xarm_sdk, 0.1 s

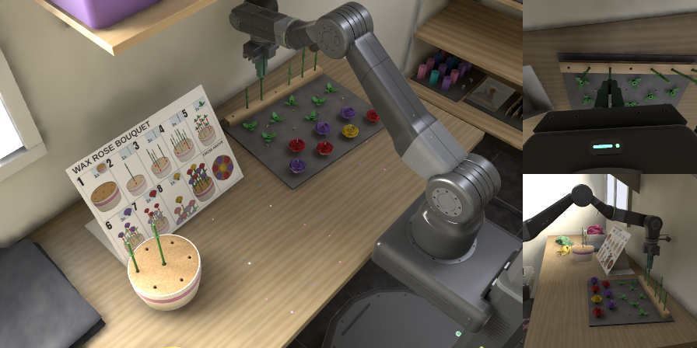R 775 -114 970, 0 0 -100, 0 -100 0, 5. Base. Camera -121 824 1988, 45 -47 -76, -72 -69 0
arm.set_servo_cartesian([775.3, -113.7, 969.8, 179.9, 0.0, 0.0])
arm.set_gripper_position(38)
base.move(0.0, 0.0, 0.0)

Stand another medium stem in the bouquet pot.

arm.set_servo_cartesian([775.1, -113.8, 974.3, 180.0, -0.1, 0.0])
arm.set_gripper_position(1)
base.move(0.1, 0.0, 0.0)
